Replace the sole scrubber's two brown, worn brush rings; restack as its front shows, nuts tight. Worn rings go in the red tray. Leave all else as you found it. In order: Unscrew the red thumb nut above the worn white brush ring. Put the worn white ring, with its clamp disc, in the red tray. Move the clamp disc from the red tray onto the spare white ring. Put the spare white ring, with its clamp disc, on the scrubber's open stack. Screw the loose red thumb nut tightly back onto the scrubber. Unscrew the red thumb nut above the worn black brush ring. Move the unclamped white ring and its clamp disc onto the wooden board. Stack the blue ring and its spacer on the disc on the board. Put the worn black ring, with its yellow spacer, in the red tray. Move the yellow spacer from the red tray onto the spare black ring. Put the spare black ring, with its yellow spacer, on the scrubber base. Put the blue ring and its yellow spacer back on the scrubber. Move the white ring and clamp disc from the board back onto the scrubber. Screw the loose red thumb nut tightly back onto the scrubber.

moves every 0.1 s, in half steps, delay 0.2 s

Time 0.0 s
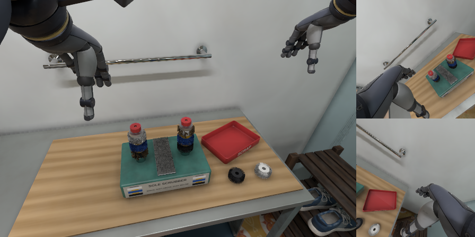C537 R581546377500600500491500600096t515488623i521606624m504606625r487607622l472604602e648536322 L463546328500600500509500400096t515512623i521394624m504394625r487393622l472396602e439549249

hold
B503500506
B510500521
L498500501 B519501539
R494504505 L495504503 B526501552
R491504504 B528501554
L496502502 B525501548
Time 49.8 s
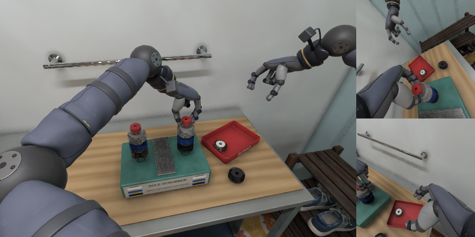C537 R567575387460590483461500592065t515507624i524586625m507586625r490540566l479539559e665562342 L507589367501600500411501454024t514474624i523435625m506434625r490457556l478458551e449557289

Lt500503500i499497500m500497500
Lt499504500i499496500m500496500
Lt500509500i500489500m500491500r500502503l501502502
Lt500506500m500492500r500501503l501503503
Lt501504500r500502506l500502505
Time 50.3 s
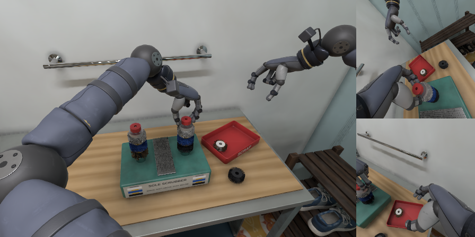C537 R567575387460590483461500592065t515507624i524586625m507586625r490540566l479539559e665562342 L507589367500600500411500454033t514479624i523431625m506430625r490457556l478458551e450556289

Li500498500r500501504l500501504
hold
L507500501r500500502l501500502
L516500505r500500502
L517498521500490500500t500499500r500500502l501500502
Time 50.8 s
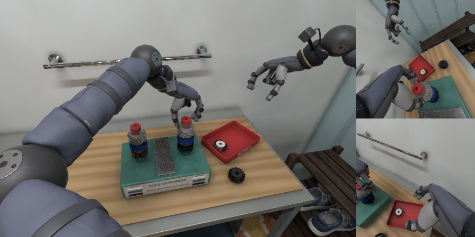C537 R567575387460590483461500592065t515507624i524586625m507586625r490540566l479539559e665562342 L507589367500600500411500454046t515484624i523422625m507423625r490459562l478461556e450556289

L513498536500480500500r500500502
L515498539500476500500r500500502l500500502
L523500533500474500500t499493499
L529500519500474500500t501491499r500501501
L533498504502474499500t504490499
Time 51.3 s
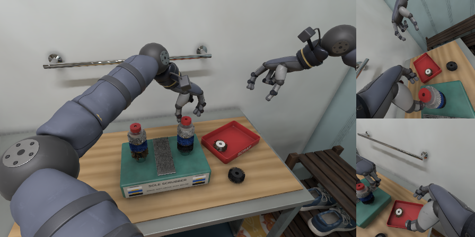C537 R566575387460590483460500592065t515507624i524586625m507586625r490540566l479539559e665562342 L510589374500600500419500442052t513490625i523422625m507423625r490459565l479461559e453555293

L529498486500474500500t507492500e495478489
L518498473500474500500t508496501
L500498469500472500500t508502501
L484502472500472500500t506505501
R497500499 L469502482500474500500t503507501
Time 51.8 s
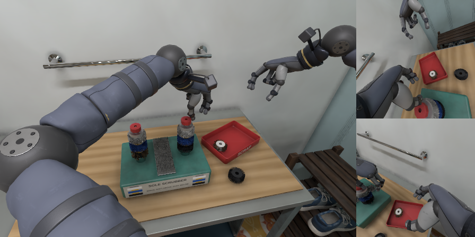C537 R567575387460590483461500592065t515507624i524586625m507586625r490540566l479539559e665562342 L516589373500600500435500424038t515476623i523422625m507423625r490460566l479461560e453551293

L461502493500474500500t500509501
L459502507500472500500t496509501
L459502520500472500500t493509501
L465502533500474500500t488505500
L477502540501474502500t487498500
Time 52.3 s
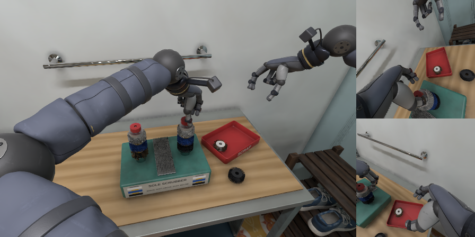C537 R567575387460590483461500592065t515507624i524586625m507586625r490540566l479539559e665562342 L510589370501600500456500410048t527486624i523422625m507423625r490460566l479461560e449549287

L499502538501474502500t489490500e521482521
L517502530500474500500t494487500
L529500513500474500500t500486500
L531500496501474502500t505487500
L527500482503474501500t511493500
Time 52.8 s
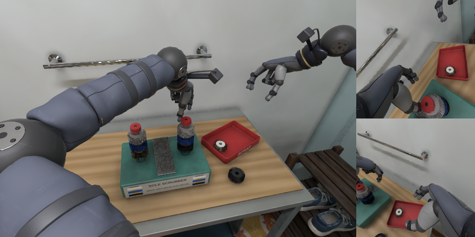C537 R566575387460590483460500592065t515507624i524586625m507586625r490540566l479539559e665562343 L507589378500600499479500402051t504489624i523422625m507423625r490460566l479461560e453546290

L515502471500474500500t511500501
L496502464500472500500t510506501
L479502466500472500500t506510502
L464502476500472500500t502513502
L454502487500474500500t497514502e487494482
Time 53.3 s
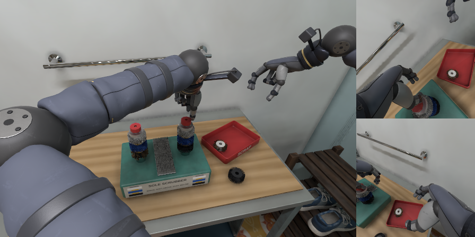C537 R567575387460590483461500592065t515507624i524586625m507586625r490540566l479539559e665562342 L511589374500600500503500400034t519472623i523422625m507423625r490460566l479461560e454542291

R496500500 L452504501498474501500t493512501e496490491
L452504515498472501500t487507500
L464504527500474500500t486497500
R499502503 L484504535501474502500t489489500
R502502504 L507504532501474502500t494485500
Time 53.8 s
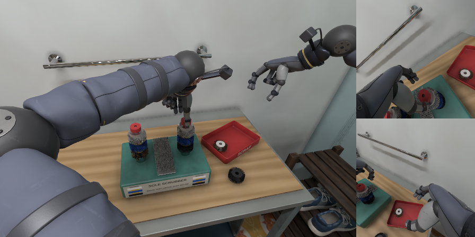C537 R567575386460590483461500592065t515507624i524586625m507586625r490540566l479539559e665562342 L501589372501600500527500404061t520498624i523422625m507423625r490460566l479461560e453540288

L522502523501474502500t501484500
R505500502 L530500507500474500500t506487500
L532498493500472500500t512492501
L526500476500472500500t512500502
L515502463500474500500t510507502
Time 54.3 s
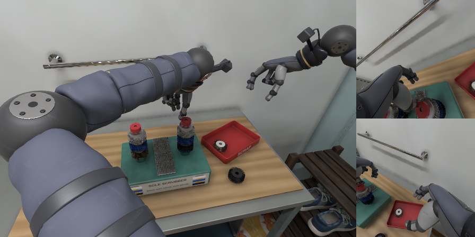C537 R566575387460590483460500592065t515507624i524586625m507586625r490540566l479539559e665562343 L503589378501600500549500413037t506475622i523422625m507423625r490460566l479461560e459539295

R498498496 L494502456498472501500t506512502e499486494
L476502456498472501500t501515502e491486487
L462502467500474500500t496514501
L451502477498474501500t493510501
R496500500 L472504474498472501500t492501500
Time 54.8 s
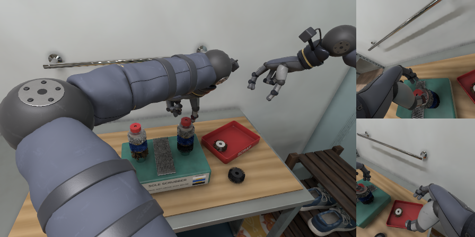C537 R567575387460590483461500592065t515507624i524586625m507586625r490540566l479539559e665562342 L504589370501600501569500427046t527484624i523422625m507423625r490460566l479461560e462536296

L509504464498472501500t491494500
L534502483499474503500t492493500
R504500500 L541500516501476502500t496495500
L527500523500484500500t499496500
L510500511t501498500
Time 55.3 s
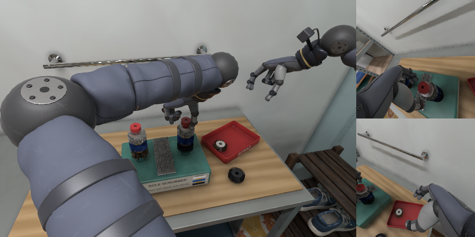C537 R566575387460590483460500592065t515507624i524586625m507586625r490540566l479539559e665562343 L503590363500600500584500445050t515488625i523422625m507423625r490460566l479461560e463535297

hold
L496500497500500500500
hold
hold
hold
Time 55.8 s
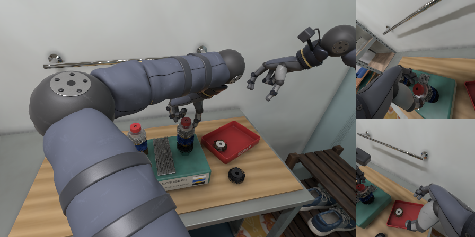C537 R567575387460590483461500592065t515507624i524586625m507586625r490540566l479539559e665562342 L506589366500600500587500451046t515484625i523422625m507423625r490460566l479461560e468535301

L500500500
hold
hold
hold
hold
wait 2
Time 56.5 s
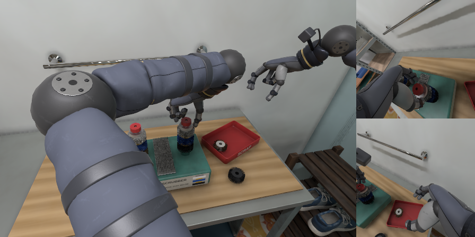C537 R567575387460590483461500592065t515507624i524586625m507586625r490540566l479539559e665562342 L507590367500600500587500451046t515484625i523422625m507423625r490460566l479461560e468535301

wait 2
Lt500494500i500506500m500505500
Lt500488500i500512500m500512500
Lt500488500i500512500
Lt500491500i500508500m500508500
Lt501489497i500504499m500503499r500500499l500500499
Lt503474490i499510496m499510495r500500497l501500497
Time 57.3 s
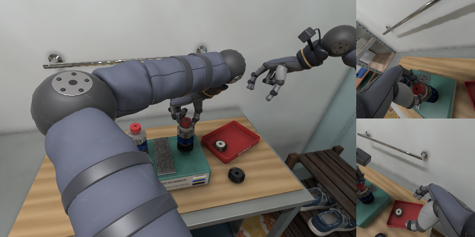C537 R567575387460590483461500592065t515507624i524586625m507586625r490540566l479539559e665562342 L507590367500600500587500451027t515475625i523433626m507433625r490460566l479461560e468535301

Lt505461482i498518493m499517491
Lr500500497l501499497
L498498501500510500500t504461482i497519493m499519491r500500497l501499497
L498498501500540500500m499519492e472496476
L498498501500566500500r500500497l500500498
L497498499500578500500t503462482r500499497l500500498
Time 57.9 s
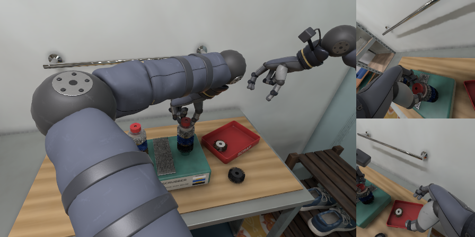C537 R567575387460590483461500592065t515507624i524586625m507586625r490540566l479539559e665562342 L507590367500600500586500449022t516472624i524435625m506434624r490460562l479460556e468535301

L497498499500580500500t503463483l500500498e441518453
L498498501502580499500
L498498501502582499500t502464484i498518494m500517492r500499498l500499498
L498498501500582500500e458528460
L498498501500574500500t502466485i498517494m500517493
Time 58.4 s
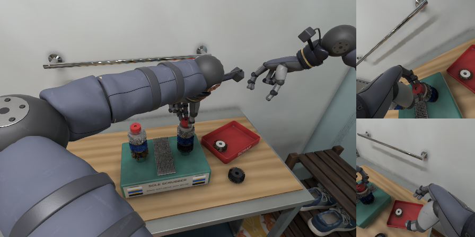C537 R567575387460590483461500592065t515507624i524586625m507586625r490540566l479539559e665562342 L507590367500600500534500406022t516472624i523435625m506435625r490459558l479460553e454539289

L501498502502554499500m499516493r499499499l500499499
L501498502502536499500t500467486i497516494
L501498502501528497500i497516495m499515494r499499499
L501498502499528498500
L501498502500528500500
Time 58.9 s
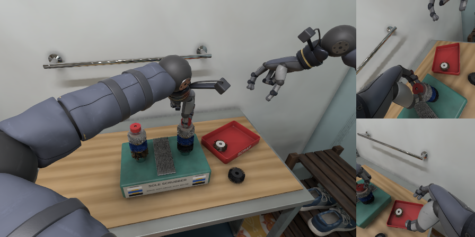C537 R567575387460590483461500592065t515507624i524586625m507586625r490540566l479539559e665562342 L507590366500600500480500402022t517472624i524435625m506435625r490458556l478459551e447545283

L501500502500534500500t498468487r500499500e497508499
L500500500500554500500i498516495
L500500500500572500500t497469488m500514494
L503500501500580500500i498516495
L503500501500576500500t495470488m500513494
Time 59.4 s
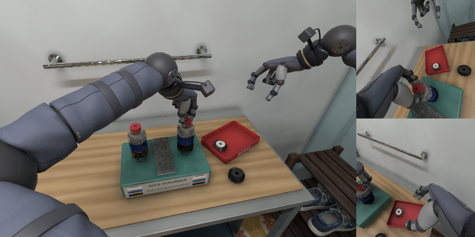C537 R567575387460590483461500592065t515507624i524586625m507586625r490540566l479539559e665562342 L506590366500600500453500412023t518472624i523434625m506435625r490457556l478458551e446549283

L502498499500556500500
L504498498500538500500
L505498496500530500500t491470488m499511495
L505498496500530500500e515498517
L505498496500530500500
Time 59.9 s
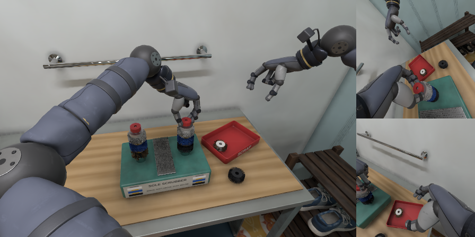C537 R567575387460590483461500592065t515507624i524586625m507586625r490540566l479539559e665562342 L506590367500600500410500456023t521473624i523434625m506436624r490457556l478458551e450556289

L503498496501530502500t490470488
L503498496501530502500
L503498496500528500500t488470488m501510495
L503498496500528500500
L502498495501530502500
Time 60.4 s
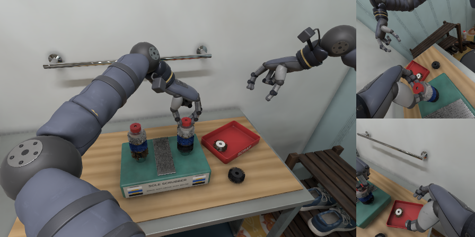C537 R567575387460590483461500592065t515507624i524586625m507586625r490540566l479539559e665562342 L506590367501600500402501480022t521472624i522433626m505437624r490457556l478458551e454556294

L501498497500496500500t487471487
hold
hold
Lt488471488i499517494
hold
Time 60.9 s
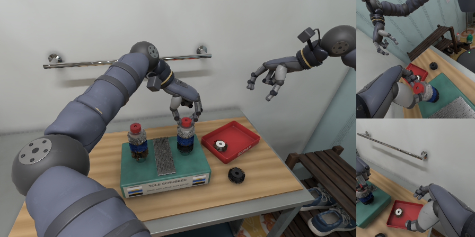C537 R567575387460590482461500592065t515507624i524586625m507586625r490540566l479539559e665562342 L506590367502600500401502487022t518472624i523433626m506437624r490457556l478458551e455558295

Lt493476492i499514496m500508497
Lt496491498i500505499m500503499
Lt501501500i500499500m500499500
Lt500502500i500498500m500498500
Lt500503499i499497500m500496500
Lt499503499i499496500m500495500
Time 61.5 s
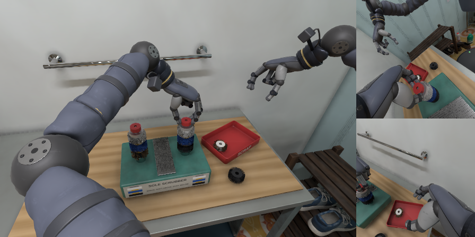C537 R567575387460590483461500592065t515507624i524586625m507586625r490540566l479539559e665562342 L506590367501600500401501486023t517473624i523433626m505437625r490457556l478458551e455557295

Lt498504500i500497500m501494500r500500503l500501501
Lt498502501i501499500r500503506l501502505
Lr500501504l500501504
Lm500499501r500502506l501501506
L500500500r500501505
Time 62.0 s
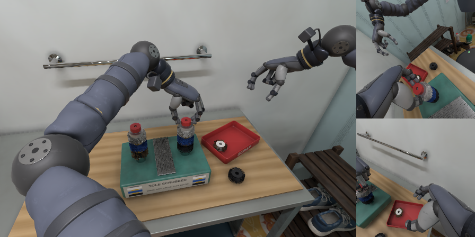C537 R567575387460590483461500592065t515507624i524586625m507586625r490540566l479539559e665562342 L507589367501600500401501487035t516478624i523428626m506429625r490458559l478460552e455557296

Lr500502503l501501504
Lr500500502l500500502
hold
hold
hold
hold
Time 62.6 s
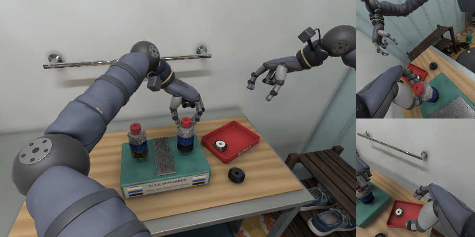C537 R567575387460590483461500592065t515507624i524586625m507586625r490540566l479539559e665562342 L507590367501600500401501487035t515478625i523429626m506428626r490460566l478461559e455557296

hold
L499488498t500506500i500494500m500494500
L497476499
L490462498
L480458496500496500500
L458470492500490500500e482482477
L433486486501484502500e468486462
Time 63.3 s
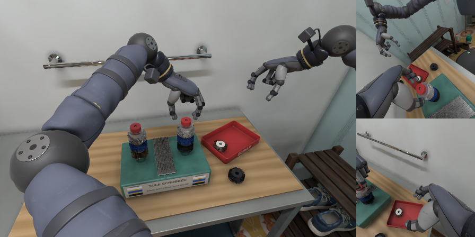C537 R567575387460590483461500592065t515507624i524586625m507586625r490540566l479539559e665562342 L505584367501600500401501487046t515484625i523423626m506423626r490460566l478461559e455555296

L411494481501480502500
L399498480500478500500
L399500480498478501500
L407500483499478503500
L427504487501482502500e477500462
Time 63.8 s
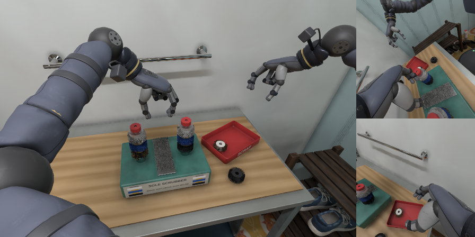C537 R567575387460590483461500592065t515507624i524586625m507586625r490540566l479539559e665562342 L484581362501600500405501470046t515484625i523423626m506422626r490460566l478461559e447554286

L448512490501488502500
L472526494500494500500
L490538498
L498536501
L500524500
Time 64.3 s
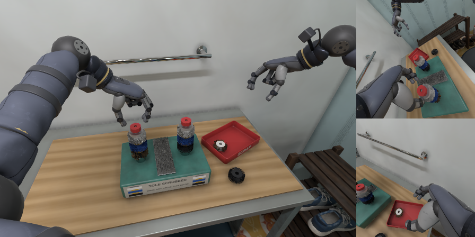C537 R567575387460590483461500592065t515507624i524586625m507586625r490540566l479539559e665562342 L469585359500600501409500459046t515484625i523423626m506422626r490460566l478461559e442555277

L500512500
hold
hold
hold
hold
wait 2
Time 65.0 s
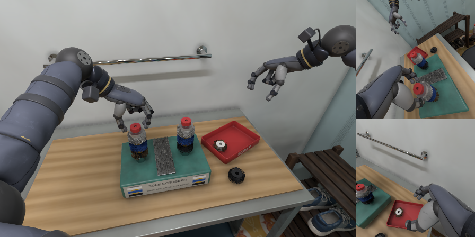C537 R567575387460590483461500592065t515507624i524586625m507586625r490540566l479539559e665562342 L469589359500600500409500459046t515484625i523423626m506422626r490460566l478461559e441558276

Lt500489500i500509500m500509500
L501500497t500486500i500512500m500513500
Lt500486500i500513500m500513500
Lt500495499i500503499m500503499
L500500500t501486496i499506498m500505497r500500498l501500499
Lt503473489i498512495m500511494r500500497l501500497
Lt504466486i498516495m500515493
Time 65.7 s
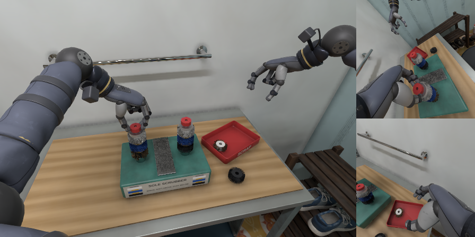C537 R567575387460590483461500592065t515507624i524586625m507586625r490540566l479539559e665562342 L469589359500600500409500459027t515474625i524432626m506433626r490460566l478461559e441558276

Lr500500497
Lt503467486i498517494m499516493r500500497l500500498
Ll501500498
Lr500500497l500499498
Li497517495l500499498
hold
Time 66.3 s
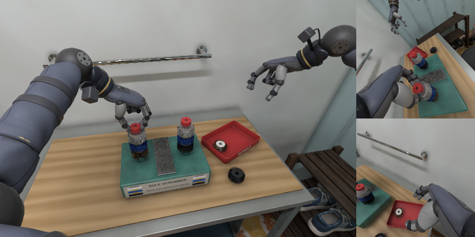C537 R567575387460590483461500592065t515507624i524586625m507586625r490540566l479539559e665562342 L469589359500600500409500459023t516471624i524433625m506433625r490460561l479461555e441558276

Lr500499497l500499498
hold
hold
L501498502500478500500r500499499l500499499
L501498502501438502500e478488451
L501498502501412502500
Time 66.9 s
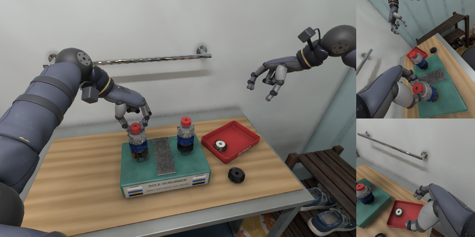C537 R567575387460590483461500592065t515507624i524586625m507586625r490540566l479539559e665562342 L469589359500600500409500458023t516471624i523433625m506433625r490459557l478459552e441558276

L500498500502406499500m499516494r500499499
L501498502502406499500
L501500502502406499500
L501500502502406499500
L499500503500404500500e507472510
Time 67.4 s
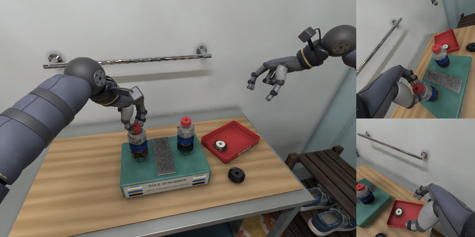C537 R567575387460590483461500592065t515507624i524586625m507586625r490540566l479539559e665562342 L469589359499600500468500405023t516472624i523434625m505434625r490458556l478458551e436555263

L499500503500402500500
L499500503500400500500
L499500503500400500500
L497500504500400500500e540472572
L497498504500416500500
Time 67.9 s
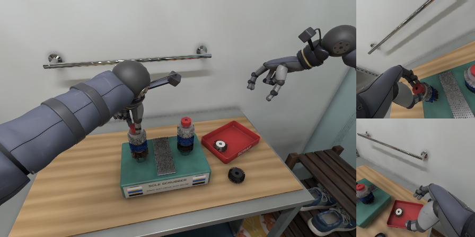C537 R567575387460590483461500592065t515507624i524586625m507586625r490540566l479539559e665562342 L469589359500600500554500416023t516472624i523434625m505434625r490458556l478458551e439549267

L498498501499454503500
hold
hold
hold
L500500500500500500500
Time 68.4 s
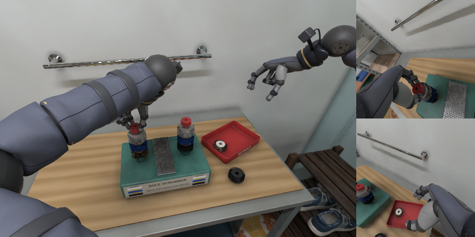C537 R567575387460590483461500592065t515507624i524586625m507586625r490540566l479539559e665562342 L469589359499600501586501450023t514472624i523434625m505434625r490458556l478458551e445545279

hold
hold
hold
L500500500500500500500
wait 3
Lt502473490i499513496m501512495
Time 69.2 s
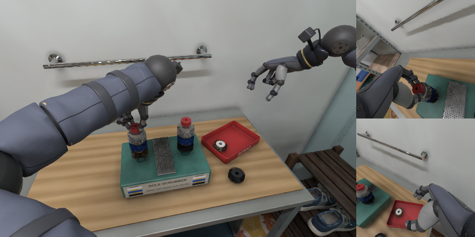C537 R567575387460590483461500592065t515507624i524586625m507586625r490540566l479539559e665562342 L469589359499600501586501450023t514472624i523434625m505434625r490458556l478458551e445545279

L498500501t501489498i500505499m500505499
L496498502497498499500t500501500i500499500m500499500
Lt500502500i499498500m499498500
Lt500502500i499496500m500497500
Lt500502499i500496500m500496500
Lt501510499i500490500m500490500r500502503l500500502
Lt501510499i501493500m501492500r500502506l501502505
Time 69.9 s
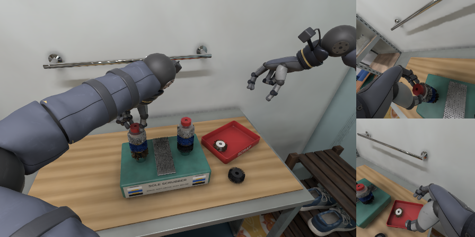C537 R567575387460590483461500592065t515507624i524586625m507586625r490540566l479539559e665562342 L469589359500600500587500450030t514476625i523431625m505431625r490458556l478458551e445545279

Lt501507500r500501505l500501503
Lt500501501r500500503l501502505
Li500499500r500500502
Lr500500502
Lt500499500r500500502l500500502
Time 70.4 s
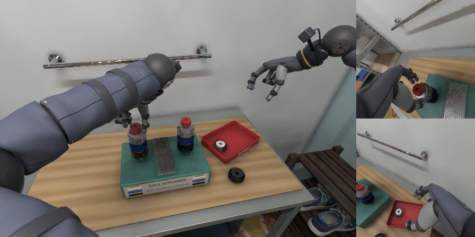C537 R567575387460590483461500592065t515507624i524586625m507586625r490540566l479539559e665562342 L469589359500600500587500450047t515485624i524423625m506423625r490459562l479460556e445545279

Lr500500502
Lr500500502l500500501
Lr500500502
L491498504
L483496511
L484498521
L486500531
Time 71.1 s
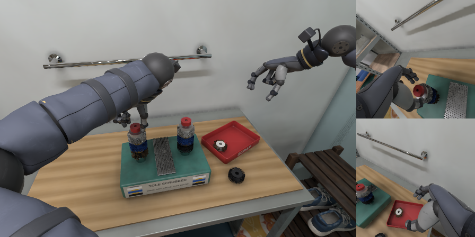C537 R567575387460590483461500592065t515507624i524586625m507586625r490540566l479539559e665562342 L468589360500600500587500450046t515484625i524423625m506423625r490460566l479461559e445545279

L485500532
L478500528t502491500
L471500519t501487499
L464500504t499485499
L465500488t496487499
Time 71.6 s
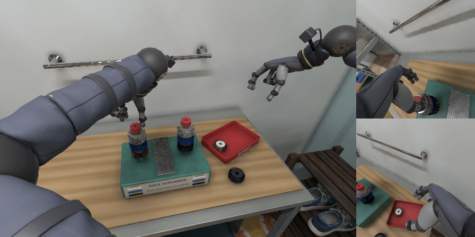C537 R567575387460590483461500592065t515507624i524586625m507586625r490540566l479539559e665562342 L465589366500600500587500450055t517493625i524423625m506423625r490459566l479461559e447546282

L471500477t494492499
L483500470t493497500
L498500470t496503500e488494475
L510500475t500506501
L520500481t501506501
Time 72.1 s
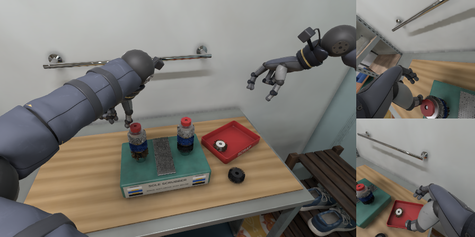C537 R567575387460590483460500592065t515507624i524586625m507586625r490540566l479539559e665562343 L457589362500600500587500451039t514477624i524423625m506423625r490459566l479461559e444547278

L526500489t502507501
L531500500t503509501
L532500515t505509501
L528500526t508509501
R504502503 L518500536t512504501
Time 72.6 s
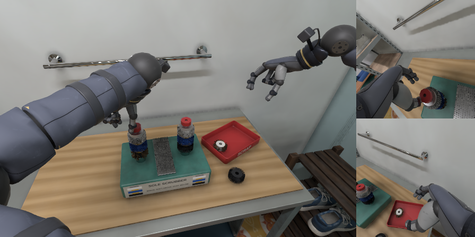C537 R566575387460590483460500592065t515507624i524586625m507586625r490540566l479539559e665562343 L462589359500600500587500451044t508481624i524423625m506423625r490459566l479461559e444546276

L501500538t513497500
L483502528t509493500
L473502518t505491500
R497498499 L469500504t501491500
L470500493t498490500
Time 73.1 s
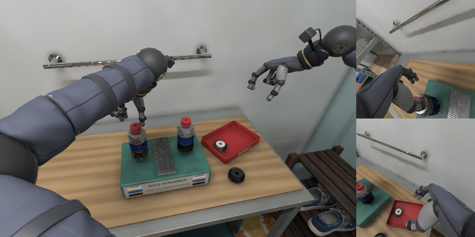C537 R567575387460590483461500592065t515507624i524586625m507586625r490540566l479539559e665562342 L464589367500600500587500450053t521491624i524423625m506423625r490459566l479461559e447545282

R497500499 L475500481t496492499
L483500470t494496499
R499498498 L495500467t492499500
L509500469t490503501
L523502478t491506501e495494489
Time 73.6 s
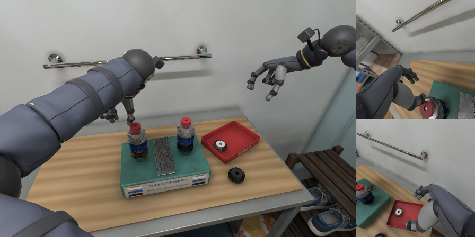C537 R567575387460590483461500592065t515507624i524586625m507586625r490540566l479539559e665562343 L457589363500600500587500451039t522477623i524423625m506423625r490459566l479461559e444547278

L531502487t494509501e503490501
L533502499t497510501
L533502513t501511501
L526500525t505510501
L518500531t510507501
